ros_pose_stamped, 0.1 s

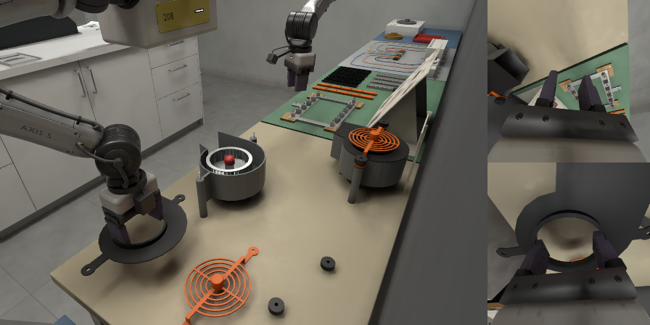R 284 -420 91, 0 0 -100, 1 100 0, 75. L 341 205 205, 0 0 -100, -78 62 0, 38. Base. Camera 711 -693 535, -45 71 -54, 85 53 -1
right_pose: {position: {x: 0.2835, y: -0.4203, z: 0.0911}, orientation: {x: 0.007, y: 1.000, z: 0.000, w: 0.001}}
right_gripper: {position: 0.0747}
left_pose: {position: {x: 0.3406, y: 0.2054, z: 0.2050}, orientation: {x: 0.436, y: -0.900, z: 0.001, w: 0.000}}
left_gripper: {position: 0.0378}
base: {forward: 0.0000, left: 0.0000, turn_left: 0.000}

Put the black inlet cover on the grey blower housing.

right_pose: {position: {x: 0.2854, y: -0.4034, z: 0.1391}, orientation: {x: 0.007, y: 1.000, z: 0.000, w: 0.001}}
right_gripper: {position: 0.0786}
left_pose: {position: {x: 0.3406, y: 0.2054, z: 0.2050}, orientation: {x: 0.634, y: -0.773, z: 0.001, w: 0.000}}
base: {forward: 0.0000, left: -0.0001, turn_left: 0.000}
